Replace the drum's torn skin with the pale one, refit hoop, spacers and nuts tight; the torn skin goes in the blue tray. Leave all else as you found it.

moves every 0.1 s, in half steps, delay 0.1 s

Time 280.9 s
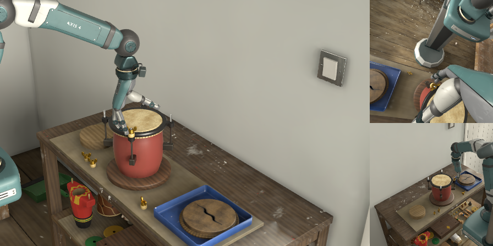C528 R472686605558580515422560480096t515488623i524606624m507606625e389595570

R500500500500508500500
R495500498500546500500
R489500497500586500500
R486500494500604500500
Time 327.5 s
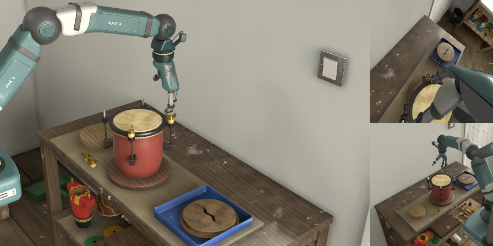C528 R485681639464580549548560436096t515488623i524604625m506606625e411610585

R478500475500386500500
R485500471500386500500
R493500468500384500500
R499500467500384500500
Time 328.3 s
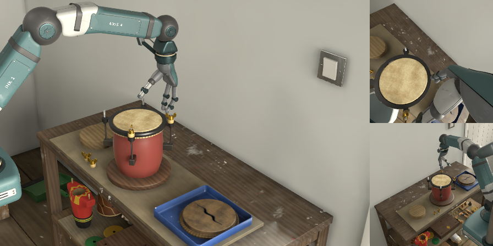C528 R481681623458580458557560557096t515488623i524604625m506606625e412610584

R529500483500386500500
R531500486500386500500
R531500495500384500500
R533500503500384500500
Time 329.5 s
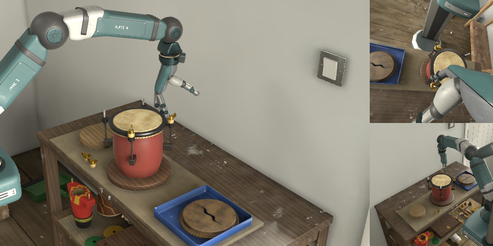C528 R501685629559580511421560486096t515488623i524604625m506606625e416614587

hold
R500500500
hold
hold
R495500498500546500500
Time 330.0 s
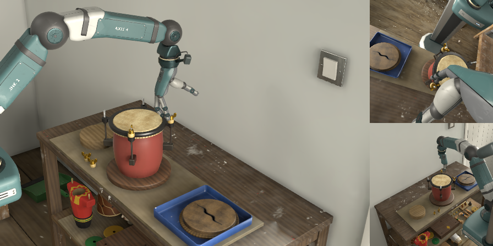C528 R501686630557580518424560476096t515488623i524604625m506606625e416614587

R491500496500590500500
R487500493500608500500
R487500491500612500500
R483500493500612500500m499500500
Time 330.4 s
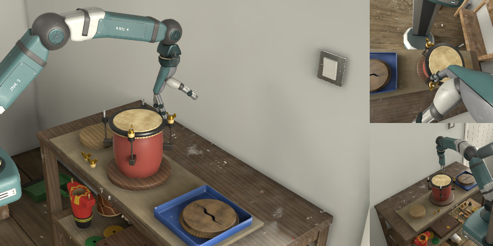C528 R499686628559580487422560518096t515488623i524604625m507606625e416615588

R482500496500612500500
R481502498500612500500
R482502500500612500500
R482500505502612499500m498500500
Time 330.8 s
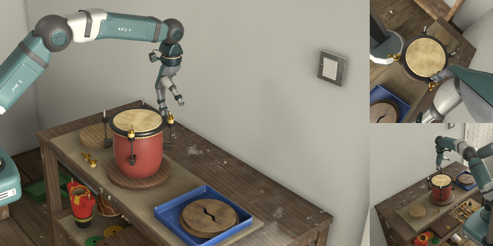C528 R494686625529580447461560570096t515488623i524604625m507606625e418616589

R484500508501612497500
R488500511500612500500
R491500513500612500500m498500500
R492502515500612500500
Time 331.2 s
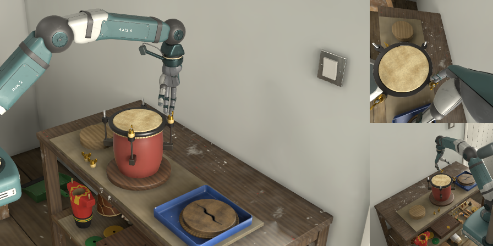C528 R488686627481580443525560576096t515488623i524604625m507607625e418617589

R495500516500612500500
R499500516500612500500m498499500
R501502515500612500500
R505500513500612500500
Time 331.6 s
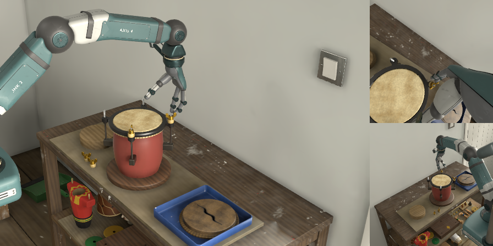C528 R486686631448580470569560539096t515488623i524604625m507607625e418617588

R507500514500612500500m498498501
R511502512500612500500
R512500510500612500500
R512500505500612500500m498498501
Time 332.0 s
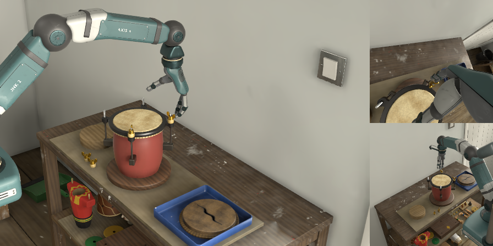C528 R488686637445580525573560467096t515488623i524604625m506607625e417615587

R513500504500612500500
R514502502500612500500
R515502499501612502500m498497500
R513500495499612503500
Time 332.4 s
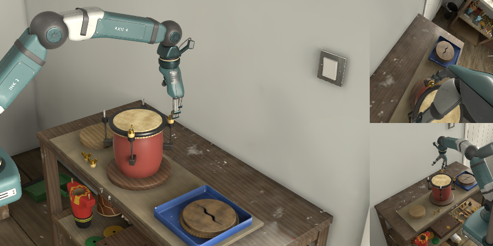C528 R493686639482580558525560424096t515488623i524604625m506607626e415613587

R512500494499612503500
R512500492500612500500
R509500491500604500500
R504500494500566500500
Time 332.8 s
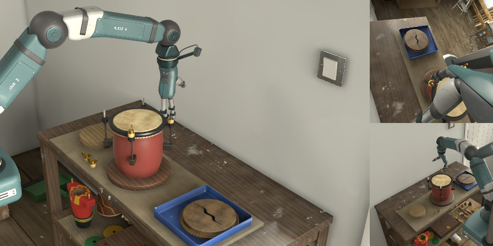C528 R498686637530580552460560431096t515488623i524604625m506606625e415613587

Rm498499500
R498500501500504500500
hold
hold
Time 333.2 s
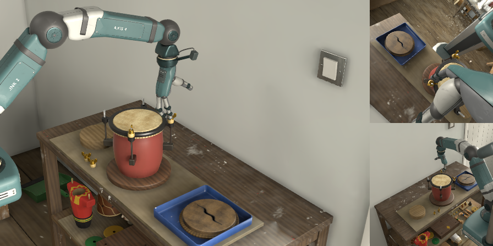C528 R499686636544580541442561446096t515488623i524604625m506606625e415613588

Rm499500500
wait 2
Rm499500501
R499498503500498500500
R496488505500472500500
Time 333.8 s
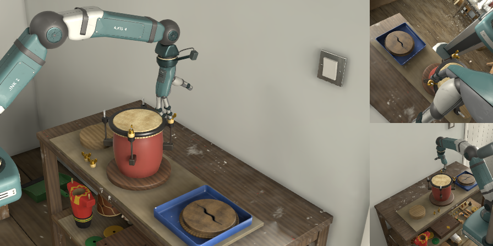C528 R499686636544580541442561445096t515488623i524604625m506606625e415613588

R489476510500436500500
R484474517500410500500m500499500
R485484523500398500500
R486494525500392500500m501500499
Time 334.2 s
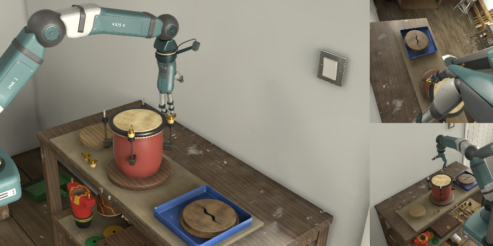C528 R496682640518580558476560424096t515488623i524604625m505606626e414612587

R483498520500390500500
R480500513500390500500
R481500507500390500500
R485500501500390500500
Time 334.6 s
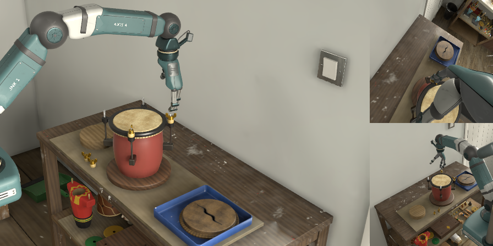C528 R490682643470580552540560431096t515488623i524604625m506606625e415614588

R486500494500390500500
R488502486500390500500
R489508479500390500500
R494518474500398500500
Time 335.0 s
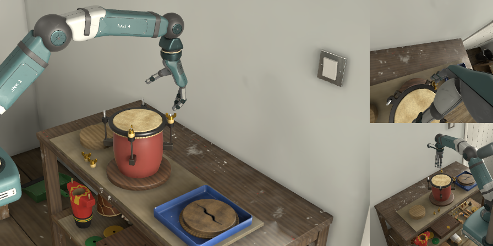C528 R486682640441580513578560482096t515488623i524604625m506606625e417616589

R496526475500408500500
R498522483500440500500
hold
R499500498500496500500
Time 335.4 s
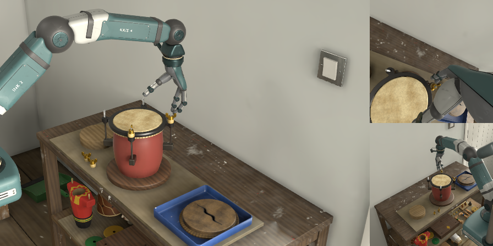C528 R485686634443580480576560526096t515488623i524604625m506606625e418617589

hold
hold
R504500500500540500500
R507500501500578500500
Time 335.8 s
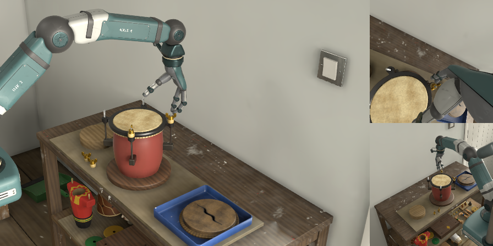C528 R485686635442580482576560523096t515488623i524604625m506606625e418617589

R508500503500590500500
R509500504500590500500
R509500504500590500500
R509500504500588500500
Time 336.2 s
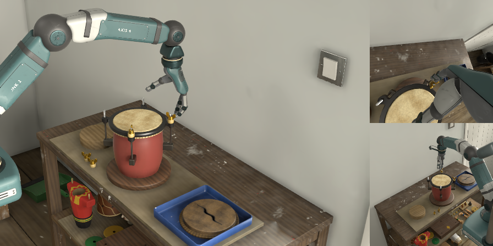C528 R487686637444580522575560471096t515488623i524604625m508607625e417615588

R508500503500578500500
R507500501500568500500m497499501
R504500498500550500500m496499501
R499500498499534503500
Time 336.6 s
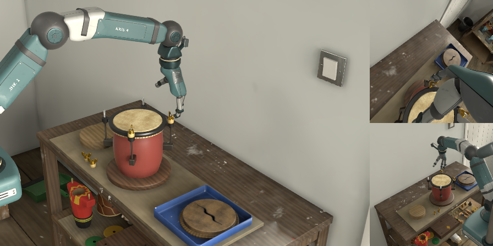C528 R490686639464580548550560437096t515488623i524604625m509607625e416613587

R497500499499518503500
Rm495499500
Rm494499500
Rm494498500
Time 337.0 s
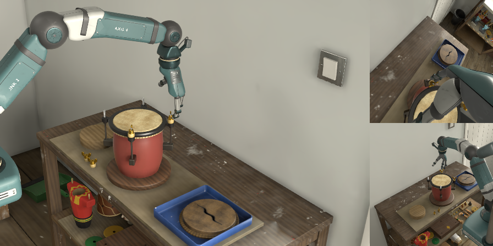C528 R491686639469580552543560432096t515488623i524604625m508607625e415613587

hold
Rt500504501i500498500m496496500
R501496497t500518501i500488500m498487500
R507488496499502503500i500489500m499487500
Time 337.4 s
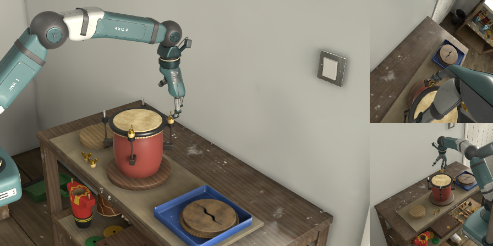C528 R491686640469580552543560433096t515490623i524602626m507606625e415613587

R508476498t500515500m499487500
R503470501t500514500i500492499m500487500
R486478503501490497500t500515500i500488500m500488500
R462494506504472491500t500509500i500488500m500488500
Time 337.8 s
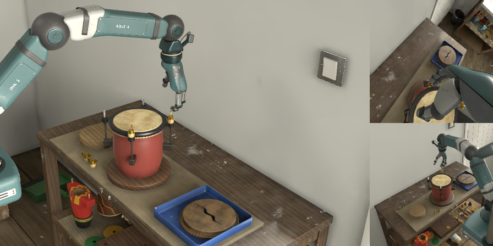C528 R492681639469580551543560432064t515510624i524589625m506590625e416614587

R434502511508452485500t500505500i500488500m500488500
R412506518507436478500t500502500i500495500m500488500
R394508521509420473500i500495500m500495500
R379510523506410468500t500502500i500496500m500495500
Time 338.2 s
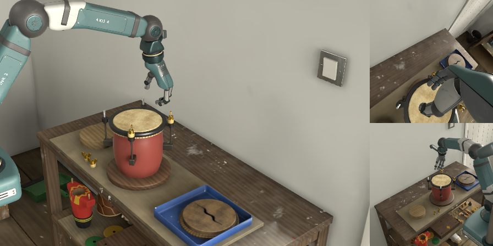C528 R476682642461582541572555459043t515518624i524576625m506575625e404604583

R371510525504406464500t500503500
R368510527502402461500t500502500i500499500m500498500
R368510527501402459500t500499500i500499500
R365510526501404457500t500501500i500498500m500499500
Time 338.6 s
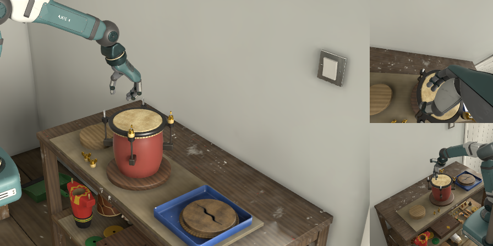C528 R449685646465593515592531523037t515520624i524573625m506573625e384595574

R367518525501406454500t500500501i500499500m500500501
R371532525501410454500t500503500i500499500m500499500
R401566521501432466500t500501500i500501500m500501500
R438602516502460481500
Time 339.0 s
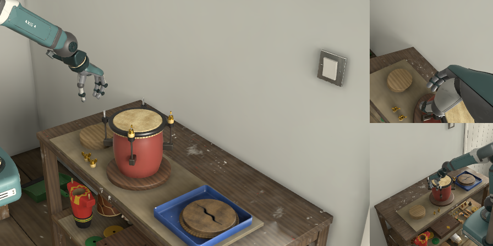C528 R424691650494600500563503578036t515521625i524572625m506572625e370591564

R470624511501482493500m500501500
R488630506
R496628505
R497622504
